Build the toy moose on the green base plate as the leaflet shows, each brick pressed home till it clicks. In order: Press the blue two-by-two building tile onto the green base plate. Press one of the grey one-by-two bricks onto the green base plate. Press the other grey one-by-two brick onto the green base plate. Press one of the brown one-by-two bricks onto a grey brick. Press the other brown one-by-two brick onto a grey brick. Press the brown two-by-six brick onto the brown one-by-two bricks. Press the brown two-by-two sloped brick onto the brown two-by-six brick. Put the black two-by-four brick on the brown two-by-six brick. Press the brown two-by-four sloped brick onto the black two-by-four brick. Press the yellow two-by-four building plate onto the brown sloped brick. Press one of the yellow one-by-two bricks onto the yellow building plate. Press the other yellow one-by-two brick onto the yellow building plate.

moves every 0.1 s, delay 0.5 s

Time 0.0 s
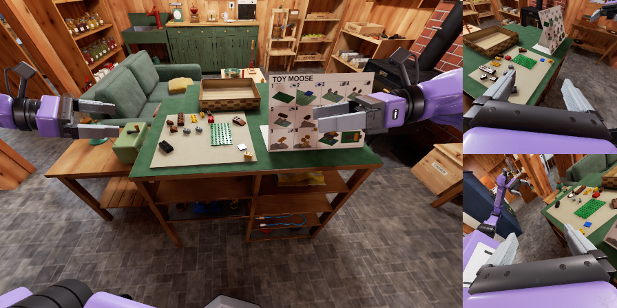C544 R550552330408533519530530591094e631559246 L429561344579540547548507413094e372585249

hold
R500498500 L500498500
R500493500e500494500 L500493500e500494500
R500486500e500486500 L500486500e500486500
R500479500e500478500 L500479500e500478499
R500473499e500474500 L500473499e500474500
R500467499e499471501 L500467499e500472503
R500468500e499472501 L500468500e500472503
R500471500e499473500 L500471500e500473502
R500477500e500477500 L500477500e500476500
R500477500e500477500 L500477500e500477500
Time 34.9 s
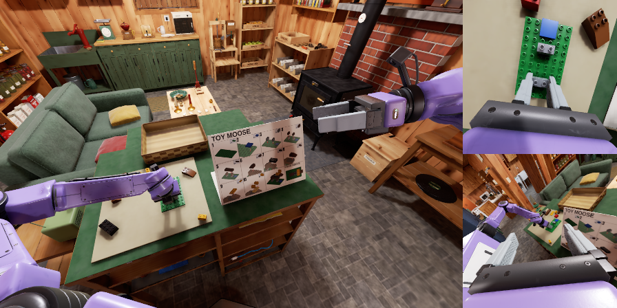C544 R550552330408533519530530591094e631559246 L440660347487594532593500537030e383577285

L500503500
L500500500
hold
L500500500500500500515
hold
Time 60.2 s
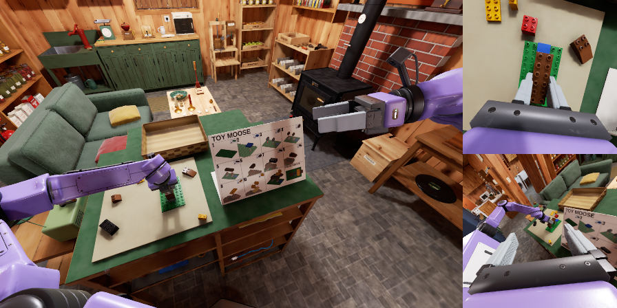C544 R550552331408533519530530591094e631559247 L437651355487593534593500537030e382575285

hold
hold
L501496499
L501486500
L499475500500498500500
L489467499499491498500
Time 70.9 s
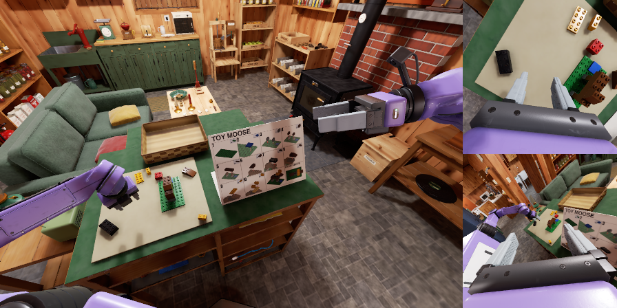C544 R550551330408533519530530591094e631558246 L405643328477595521566499575048e372581245

L492514494
hold
hold
hold
L500507500
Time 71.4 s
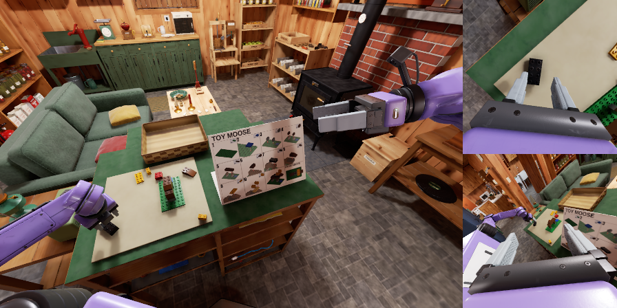C544 R550551330408533519530530591094e631558246 L391651317473595516550500587048e373583233

L500514500499501499500
L500520500
L500519501
L500514501
L500507500
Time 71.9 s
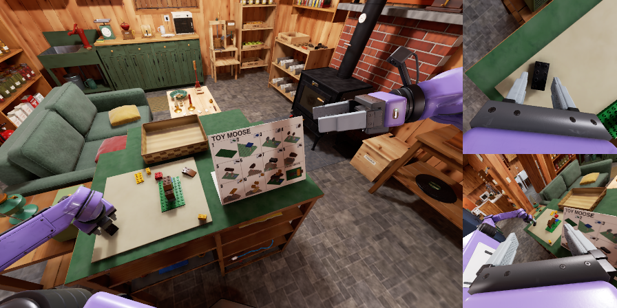C544 R550551330408533519530530591094e631558246 L389655316472595515547500588048e373583232

hold
hold
L500500500
L500500500500500500460
L500500500500500500460
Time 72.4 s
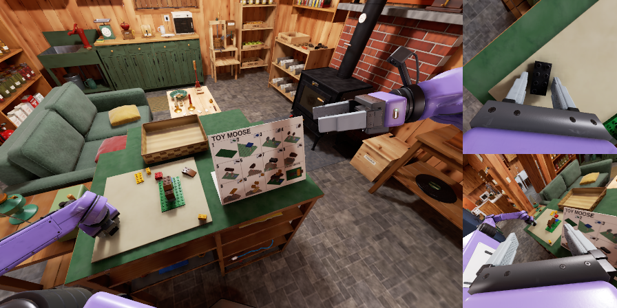C544 R550551330408533519530530591094e631558246 L389662316473595514548500588048e373584234

L500500500500500500460
L500500500500500500490
L500500500500500500490
L500500500500500500490
hold
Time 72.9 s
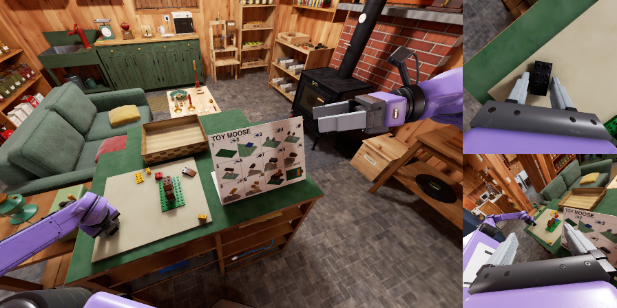C544 R550551330408533519530530591094e631558246 L389662316473595514548500588031e373584234

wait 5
L502487501
L505474505500502500500
L516465516500507499500
L527466528499512499500
L538469540499517499500
L543473546499519499500
L546475549500521499500
L547475549500521499500
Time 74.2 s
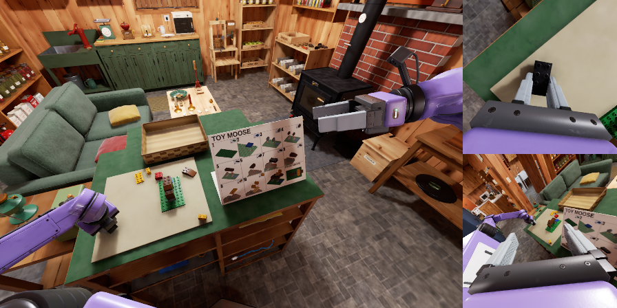C544 R550551330408533519530530591094e631558246 L390657317473595515549500587030e373584234

L548475549501521500500
L548475549501521500500
L547477548502521500500
L545480547502520500500
L539489540502518500500
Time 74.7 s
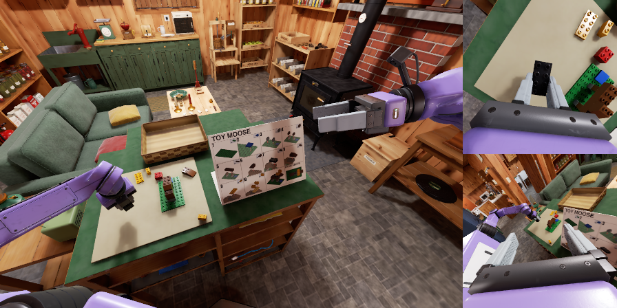C544 R550552330408533519530530591094e631558245 L407645334479596520569501572030e372581251

L531499532502514500500
L520512521501509500500
L510520511501505500500
L503518504
L500510501
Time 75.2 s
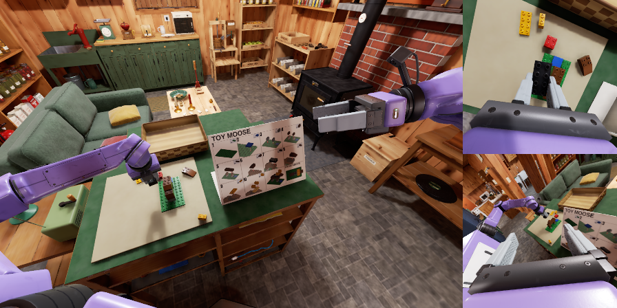C544 R550552330408533519530530591094e631558245 L427635355485595526588500547030e378573276

hold
hold
hold
L501505499
L501509497500501500500
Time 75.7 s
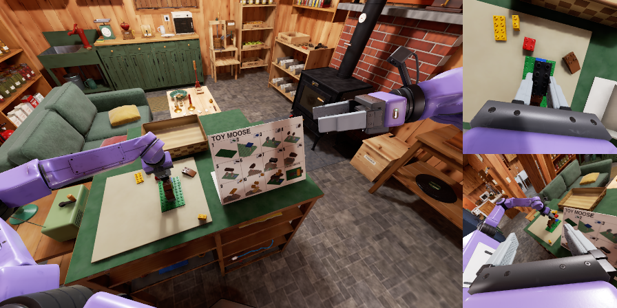C544 R550551330408533519530530591094e631558245 L434640362488595529593500537030e384570286

L501512497
L501512497
L500511497
L500509498
L500506498
L502503498
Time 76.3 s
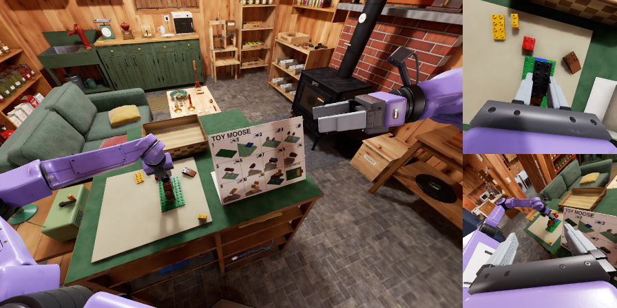C544 R550551330408533519530530591094e631558246 L434642362488595529593500537030e384571286

L502501500
L502501502
L499501502
L497501501
L499501499
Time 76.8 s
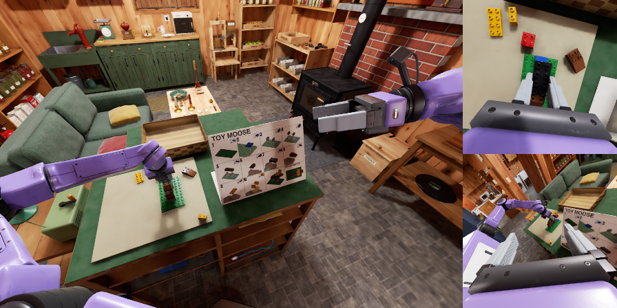C544 R550551330408533519530530591094e631558246 L434645361488595530593500537030e384572287

L501501498
L502504498
L501507499
L500510499499500499500e501506502
L500513499498500499500
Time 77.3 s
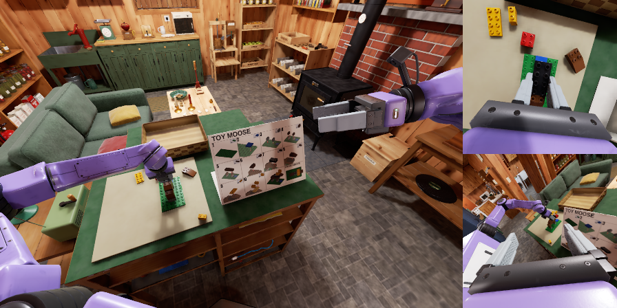C544 R550551331408533519530530591094e631558246 L434646362489595529593500536030e384572287

L500514499
hold
hold
hold
L500506499
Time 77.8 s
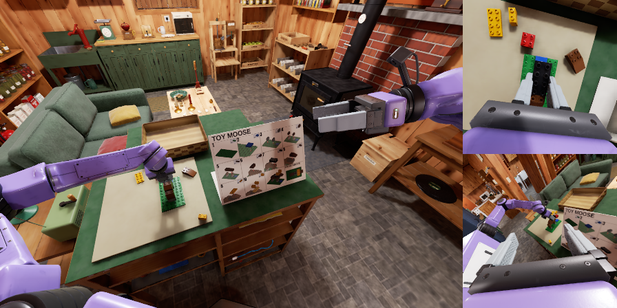C544 R550551331408533519530530591094e631558246 L434646362488594531593500537030e384572288

L500501500499500500515
hold
L500498501
hold
L501496498
L500486499
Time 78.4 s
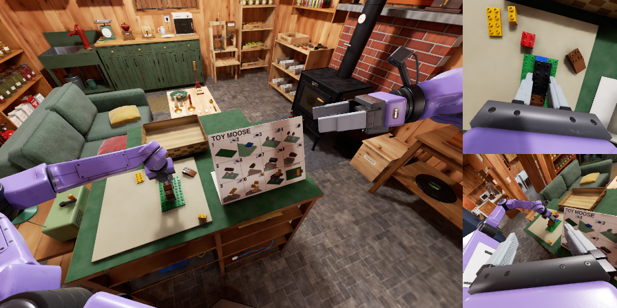C544 R550551331408533519530530591094e630558246 L434646362488595530593500537031e384573288

L501476501500502500500
L503474506497513503500
L506481510494526506500
L508490514491537508500
L509496516490541509500
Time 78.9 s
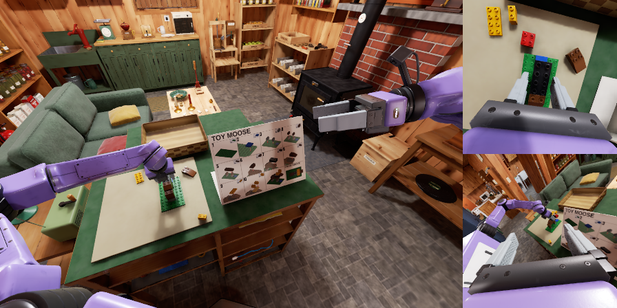C544 R550551331408533519530530591094e631558246 L434646361488595529593500537045e384572287

L509499516490543509500
L509500516491543508500
L509501515491544507500
L509501515492544506500
L509502515492544505500e517499517
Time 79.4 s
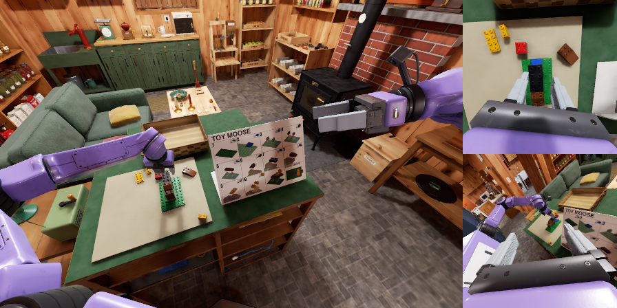C544 R550551331408533519530530591094e631558246 L436638365490596525599508506045e386569289

L509502516492544504500
L509503516492544504500
L509504515492545503500
L509506515493545503500
L510507515493545502500
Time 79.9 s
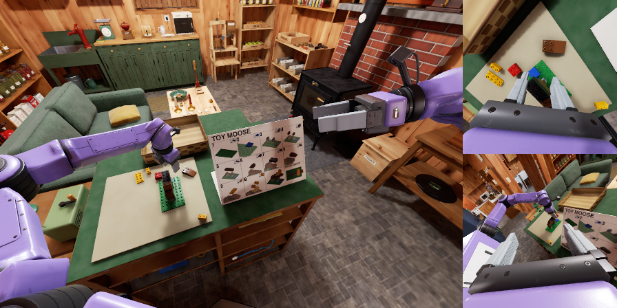C544 R550551330408533519530530591094e631558246 L440638371493598517581515444045e393566297

L510510516494545501500
L509513516494544500500
L508522515495543499500
L508531513495539499500
L506535508497527499500
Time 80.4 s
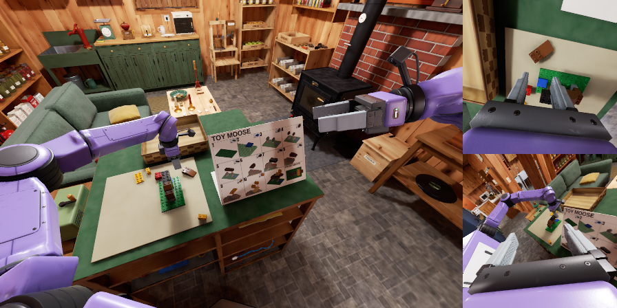C544 R550551330408533519530530591094e631558246 L444640379497600508522508403045e403566305

L503533504
L500522501
L500511500500501500500
hold
hold
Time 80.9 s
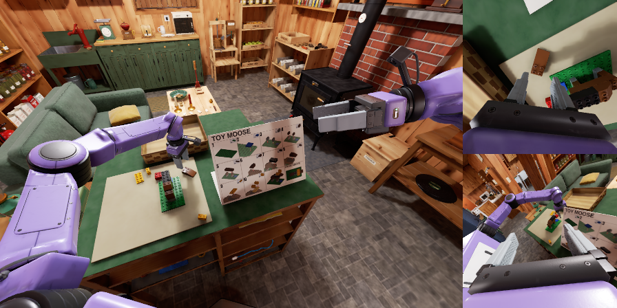C544 R550551330408533519530530591094e631558246 L448649385500600500467500406045e412569311

hold
L500507501
L500514501
L500519500
L500518501
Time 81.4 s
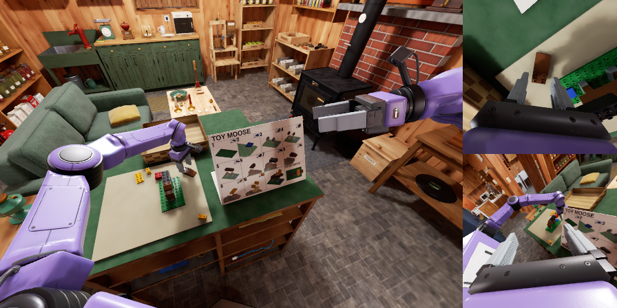C544 R550551330408533519530530591094e631558246 L448656385500600500460500409045e416574313

L500513500
L500507500
L500503500
hold
hold
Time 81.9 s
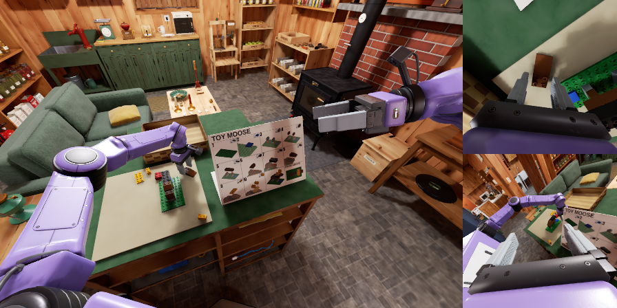C544 R550551330408533519530530591094e631558246 L448661385500600500460500408045e417577313

L500500500501500500460
L500500500501500500460
L500499499500500500460
L500499499500500500490
L500500500500500500490
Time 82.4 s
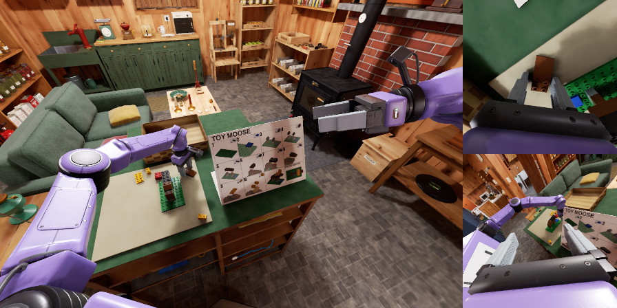C544 R550551330408533519530530591094e631558246 L448663386500600500460500408045e418578314

L500500500500500500490
hold
hold
hold
hold
L500487500
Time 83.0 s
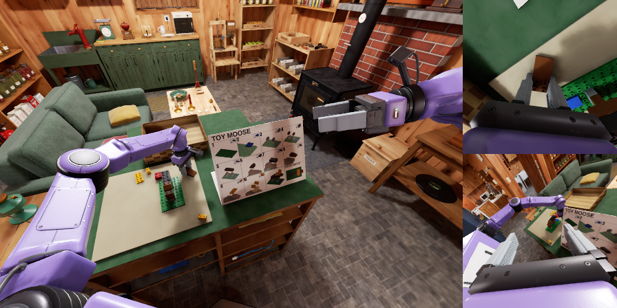C544 R550551330408533519530530591094e631558246 L448663386500600500460500408031e417578314

L500472500500499500500
L499456499500496500500
L498449497500491500500
L495452494500479500500
L492461490500467500500
L490473488499458500500
L489481487499455500500
L489488487499454500500
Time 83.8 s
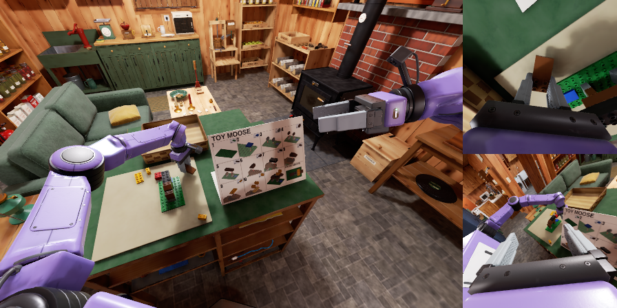C544 R550551330408533519530530591094e631558245 L448653385500600501462500407031e414571312

L489491487500454500500e482500489
L489494487500454500500
L489495487500454500500
L489497487500454500500
L489497487500453500500
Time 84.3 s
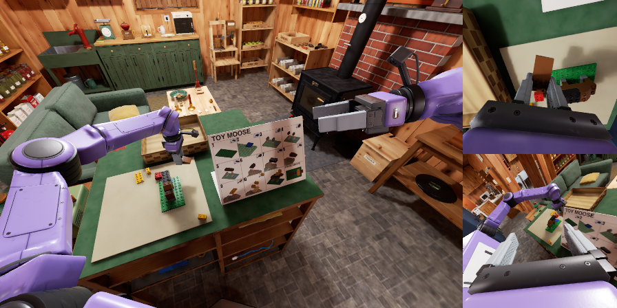C544 R550551330408533519530530591094e631558246 L445640382500600500507500400031e408565309

L490499486500453500500
L489499487500454500500
L489499487500454500500
L489499487500454500500
L489501487499454500500
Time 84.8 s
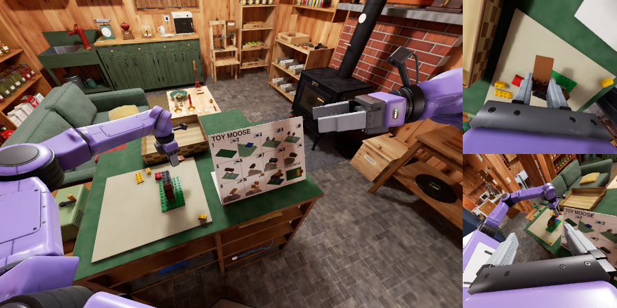C544 R550552330408533519530530591094e631558246 L440637376500600500569500427031e401565304

L491503487499457500500
L493507490500465500500
L494510493500475500500
L497508496500486500500
hold
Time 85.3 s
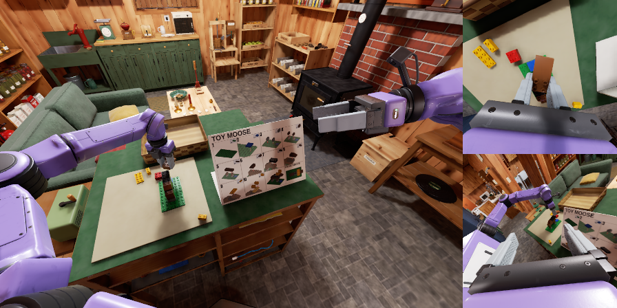C544 R550552330408533519530530591094e631558246 L436637370500600501599500488031e395566299

L500501500
hold
hold
L499505499
L499510499
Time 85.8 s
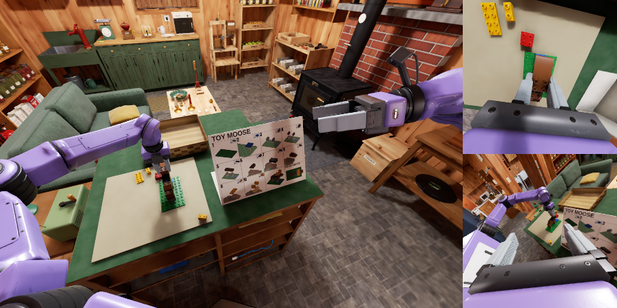C544 R550552330408533519530530591094e631558246 L432639366500600500593500536031e391568295

L500510498
hold
L502502501
L501502503
L499502503
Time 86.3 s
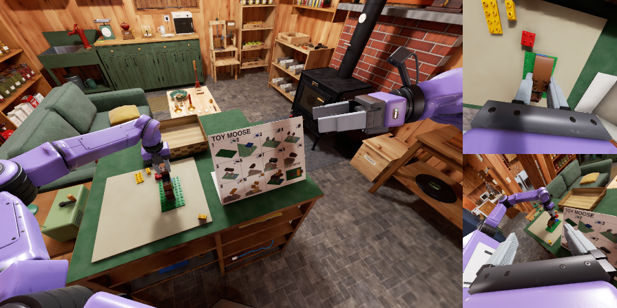C544 R550552330408533519530530591094e631558246 L432640366500600500593500537031e391568295

L497502501
L499502499
L501502497
L502505498
L501509498
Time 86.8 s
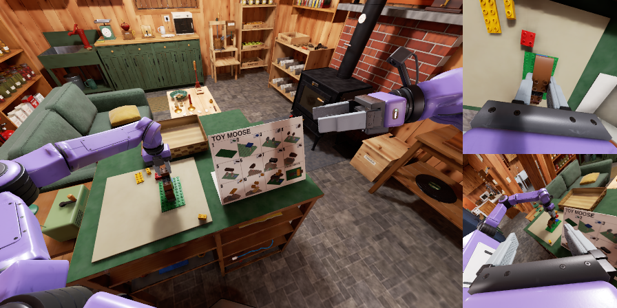C544 R550552331408533519530530591094e631558246 L433642367500600500593500537031e391569296

L500509499
hold
L500507499
hold
hold
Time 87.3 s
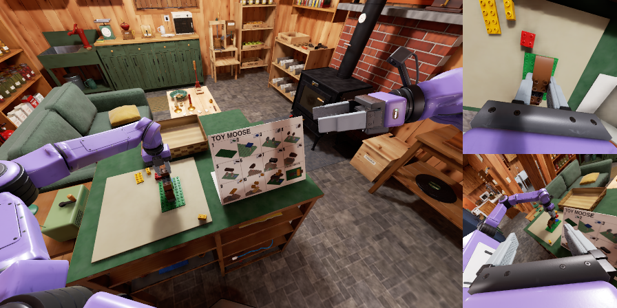C544 R550552330408533519530530591094e631558246 L432642366500600501593500537031e391569295

L500504499
L500501500500500500515
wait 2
L500498500
L500496499
L500486500
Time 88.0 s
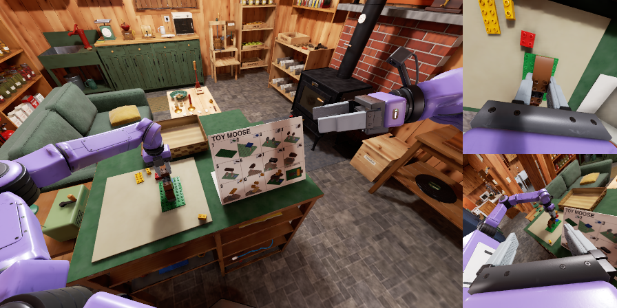C544 R550552331408533519530530591094e631558246 L432643367500600500593500537031e391569296

L499474500500501499500
L494463502501507498500
L486462504502515497510
L475476507504527495500
L466493509506536493507
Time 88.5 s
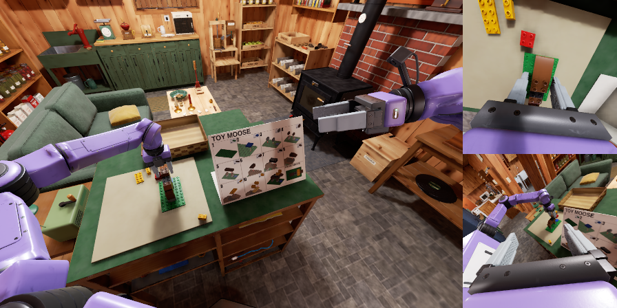C544 R550551330408533519530530591094e631558246 L432643366500600500593500537046e391569296

L460509511509542493500
L459517512511543493506
L459520512512544494500
L459521512513544495509
L459522512515543496500
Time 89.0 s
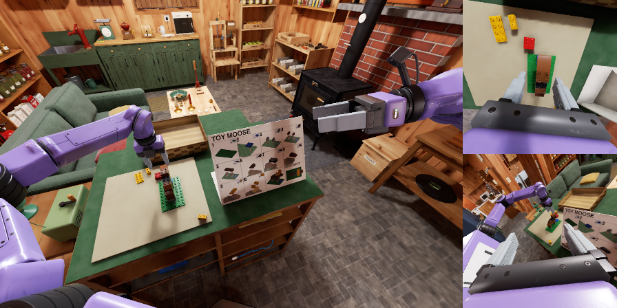C544 R550552330408533519530530591094e630558246 L428630368503600503597496522056e388566292

L459526512516542496504
L462531511516538497500
L468535509515533498500
L479536506510522499500
L488533503506512500500
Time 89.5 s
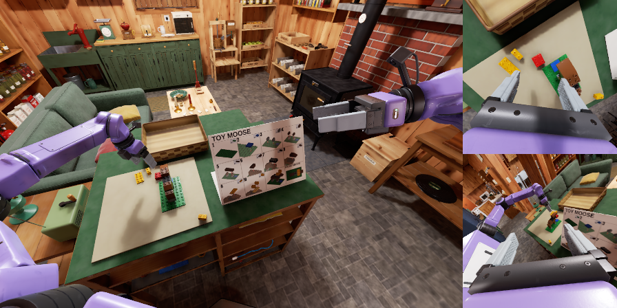C544 R550552330408533519530530591094e631558246 L409637373519597512587488453078e383571285

L496522501
L499511500
L500503500
hold
hold
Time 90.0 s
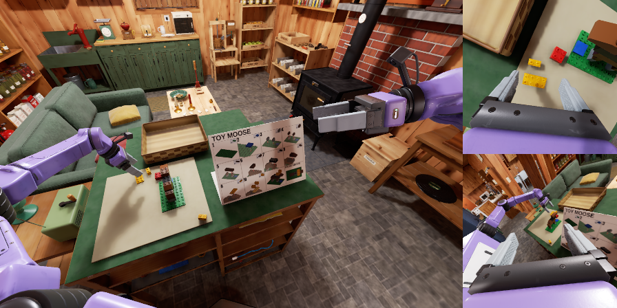C544 R550552330408533519530530591094e631558246 L396649377530593519556498417082e384575286

L501507500500501500500
L501515500
L501521500
L500520500
L500514500
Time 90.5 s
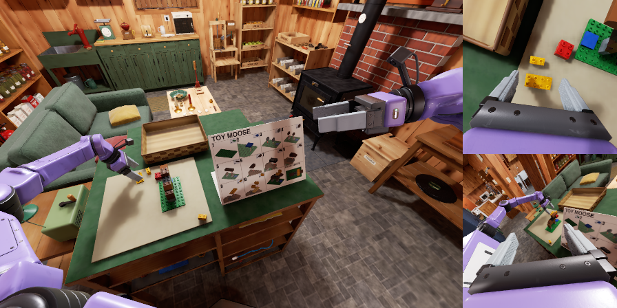C544 R550552330408533519530530591094e631558246 L395655377531593519553500415082e385576288

hold
hold
hold
L500500500500500501460
L500500500500500501460
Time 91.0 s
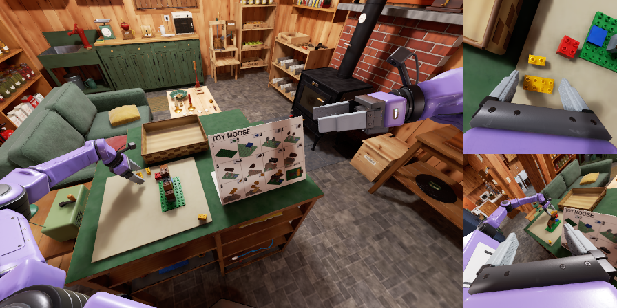C544 R550552330408533519530530591094e631558246 L395662377531593519552500415082e386578289

L500500500500500500460
L500500499500500500490
L500500499500500500490
L500500500500500500490
L500500500
hold
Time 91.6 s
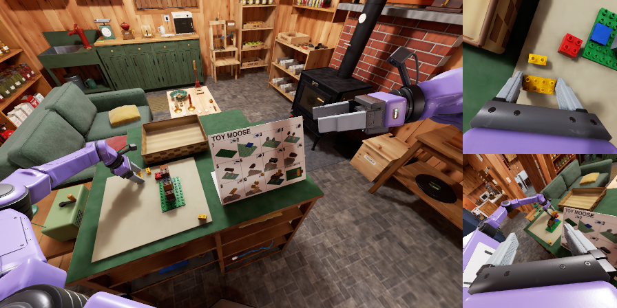C544 R550552330408533519530530591094e631558246 L395663377530593519552500415063e386579290

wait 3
L500488500
L500475500
L501459500500499500500
L503452499499497500500
L510450497498490501500
L517454496497482502500
